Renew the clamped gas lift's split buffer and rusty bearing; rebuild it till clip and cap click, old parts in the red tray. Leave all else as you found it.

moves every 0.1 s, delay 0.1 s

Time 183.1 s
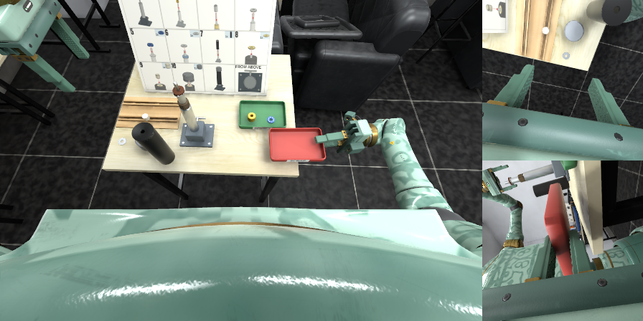C568 R551624314401502487502600499019e593601253 L420572327500600500495500400074e370538278 E500569

hold
R491505500
R482509500
R483513500
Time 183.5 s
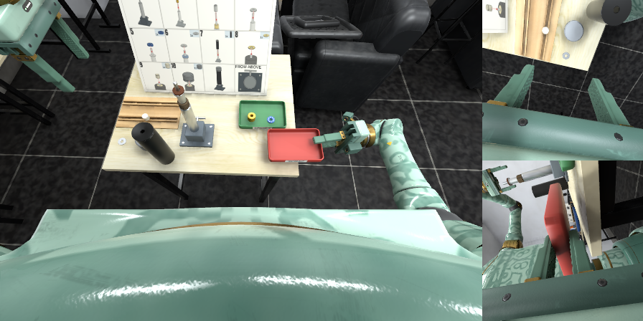C568 R547626315401502487502600499019e591602253 L420572327500600500495500400074e370538278 E500569

R490515499
R496510499
hold
R500500500
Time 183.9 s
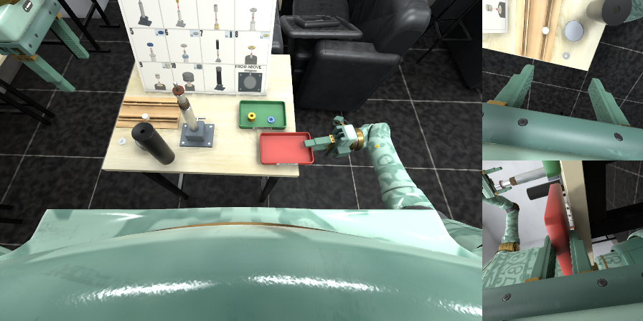C568 R544630314401502488502600499019e588603254 L420572327500600500495500400074e370538278 E500569

hold
hold
R500502500
R500503500
R500504500
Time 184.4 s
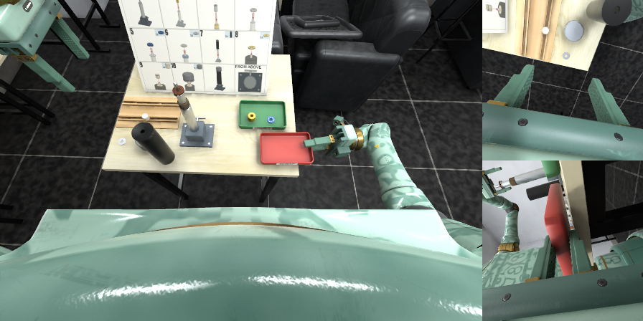C568 R545631315401502488502600499019e588603255 L420572327500600500495500400074e370538278 E500569

R500504499
R500505499
R500505499
R500505500
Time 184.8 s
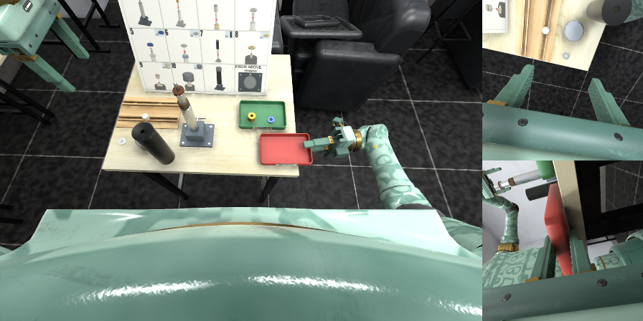C568 R545632315401501488501600500019e587603256 L420572327500600500495500400074e370538278 E500569

R500499500499500499500
hold
hold
hold
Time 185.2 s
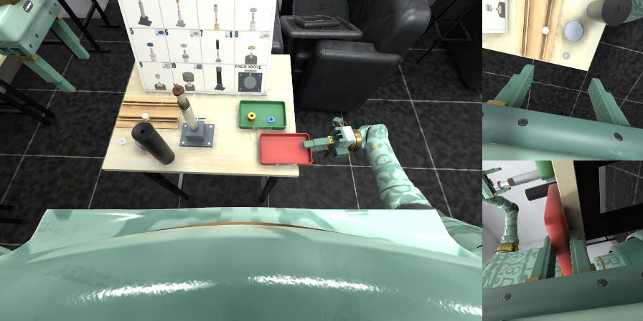C568 R544632315401502488502600499019e587603255 L420572327500600500495500400074e370538278 E500569

hold
hold
R500500499500500500519
hold
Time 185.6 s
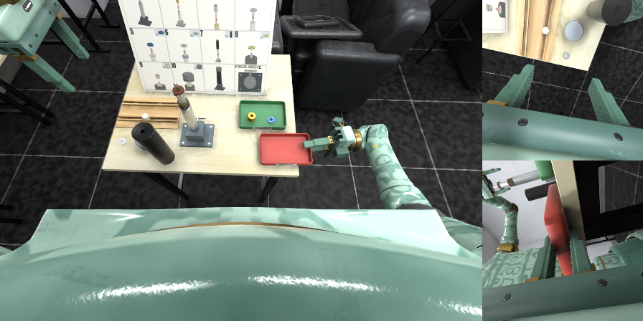C568 R545632315401502488502600499024e587603255 L420572327500600500495500400074e370538278 E500569

hold
R500500500
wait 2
R505500499
R516500499
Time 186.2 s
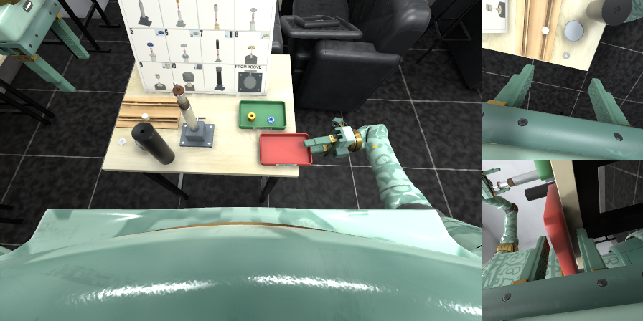C568 R545633315401502488502600499038e588603256 L420572327500600500495500400074e370538278 E500569

R523497499500501500500
R521493499500504500500
R513487497501508501500
R504481496501511502500
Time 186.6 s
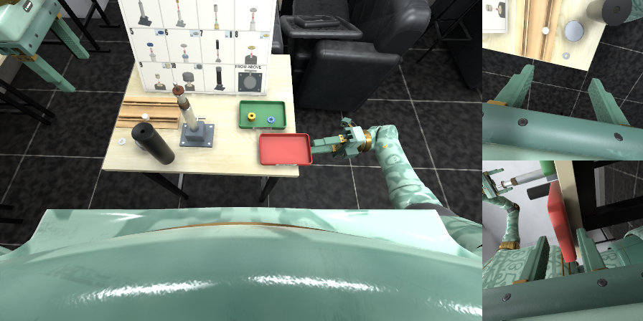C568 R553631314400502492502600499038e592602252 L420572327500600500495500400074e370538278 E500569

R496482497501511501500e489510470
R489490498e483510482
R483497499e483508493
R479500500
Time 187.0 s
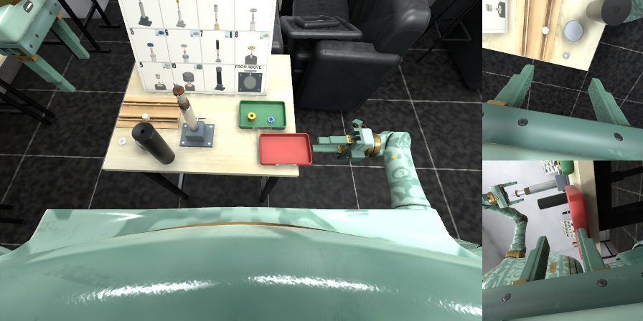C568 R550625313400501503501600500038e587606244 L420572327500600500495500400074e370539278 E500569

R478500501
R478499500
R478499500
R479500500
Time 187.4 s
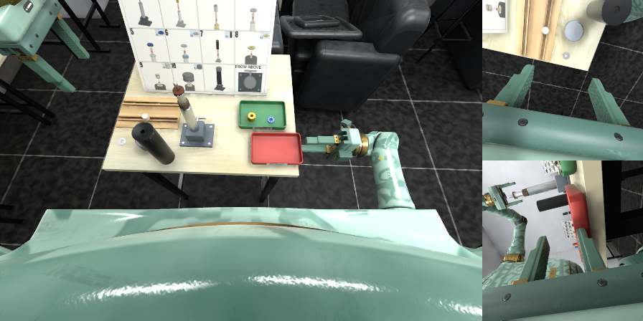C568 R541625313400501503501600500038e581608243 L420572327500600500495500400074e370539278 E500569

R485500500
R493499500
hold
hold
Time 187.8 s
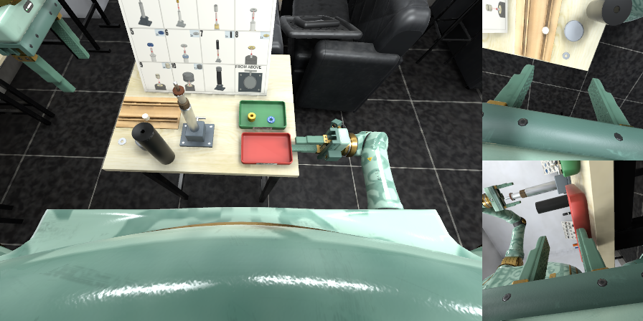C568 R536625314400501503501600500038e579608242 L420572327500600500495500400074e370539278 E500569

hold
R507496500499501500500
R513491500498502500500
R511484501495505498500
R506478503491509496500
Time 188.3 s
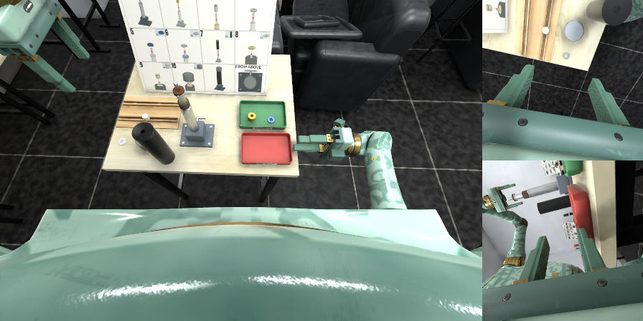C568 R540623314400501505501600498038e581608240 L420572327500600500495500400074e370539278 E500569

R503473504488512495500
R503470504487513494500
R502469505487513494500
R501468506487513494500
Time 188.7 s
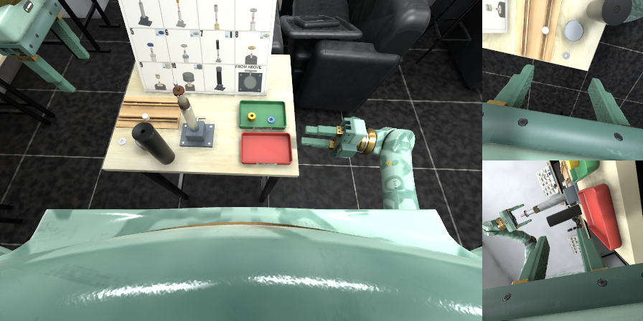C568 R541612315403512521507598480038e583607231 L420572327500600500495500400074e370539278 E500569

R499468507487514495500e504499491
R496469507487514495500e504499496
R495477506486514494500e504498499
R496485506486513494500
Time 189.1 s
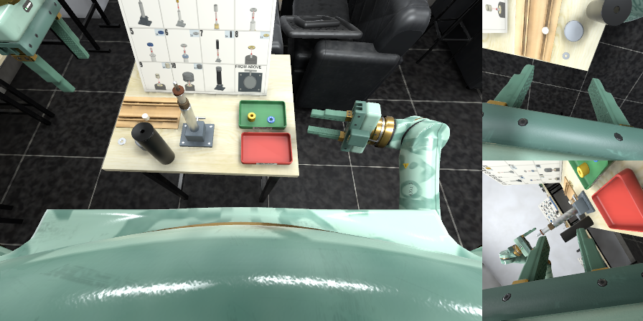C568 R540599318410525536509591460038e586606229 L420572327500600500495500400074e370538278 E500569

R497490505487513494500
R497491505487514494500
R496490505487514494500
R495490505487514494500
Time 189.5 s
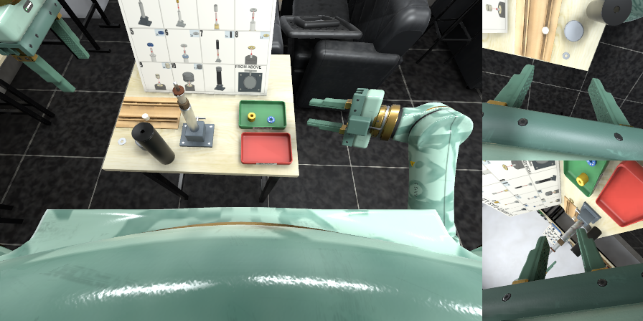C568 R538595320421541546507580441038e589605231 L420572327500600500495500400074e370538278 E500569

R494490505486513494500e510496522
R493489505486513494500e510495529
R493489505486513494500
R493489504486514494500
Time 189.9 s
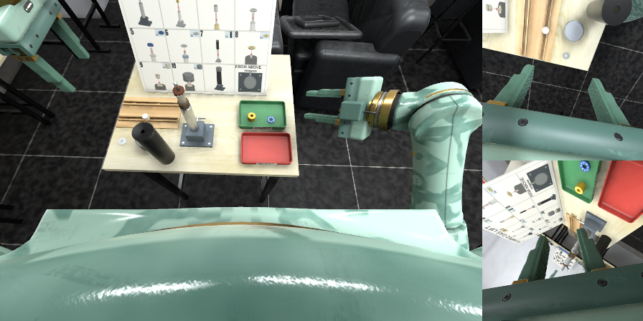C568 R536591323434556550500567426038e594603243 L420572327500600500495500400074e370539278 E500569

R493489504486514494500
R493489504486513494500
R494489504486513494500
R494488504486514494500
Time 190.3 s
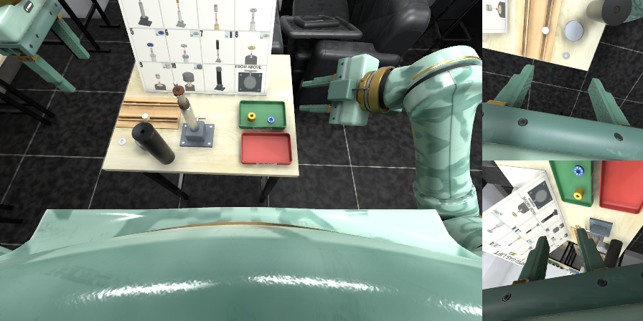C568 R533586325450571549490551415038e599594263 L420572327500600500495500400074e370539278 E500569

R494488503486514494500
R493488503486513494500
R493488503486513494500
R493487503486514494500
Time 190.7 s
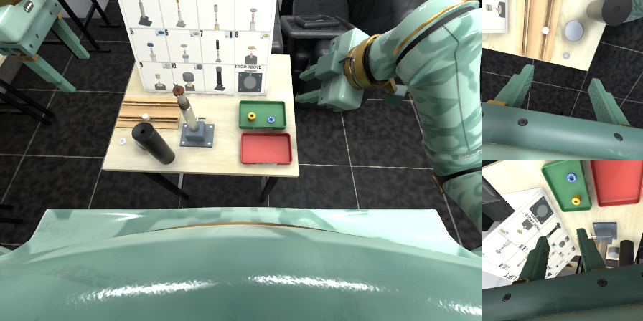C568 R530582326466584542477536410038e601578283 L420572327500600500495500400074e370539278 E500569

R493487502486514494500
R493487502487514494500
R493487502487514494500
R493486502486513495500
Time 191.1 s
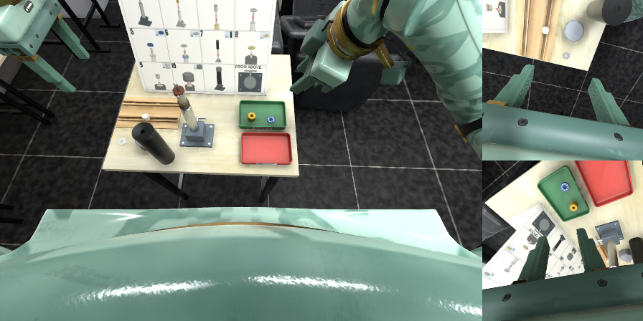C568 R527577327481593530461521411038e598559298 L420572327500600500495500400074e370539278 E500569

R493486502486513495500
R493486501486513494500e484464518
R493486501487513494500
R492487501488513495500
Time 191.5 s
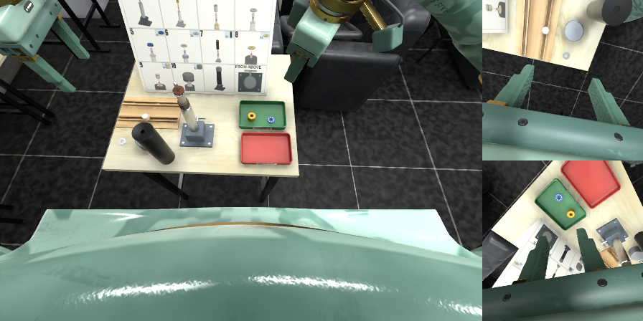C568 R524571328493599513445507417038e592543306 L420572327500600500495500400074e370538278 E500569

R493489501490510496500
R496492500493507497500
R498495500496504498500
hold
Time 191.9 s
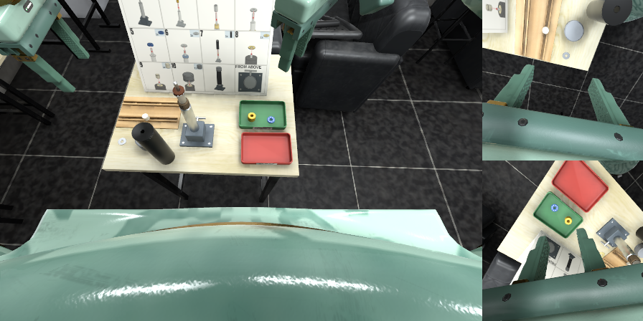C568 R522568329500600500434500425038e588534308 L420572327500600500495500400074e370538278 E500569

hold
hold
hold
hold
B496505500
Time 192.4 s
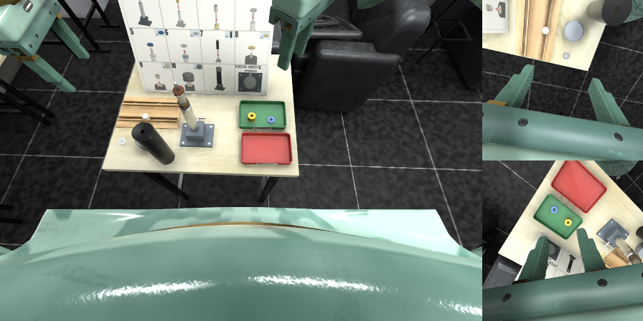C568 R522567329500600500434500425038e588534309 L420572327500600500495500400074e370538278 E500569

B490513499
B483522498
B478528498
B476531498
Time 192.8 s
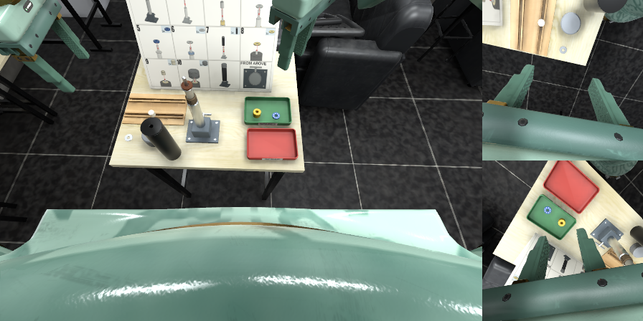C568 R522567329500600500434500425038e588534308 L420572327500600500495500400074e370538278 E500569

B477530498
B480525498
B486518499
B493509499
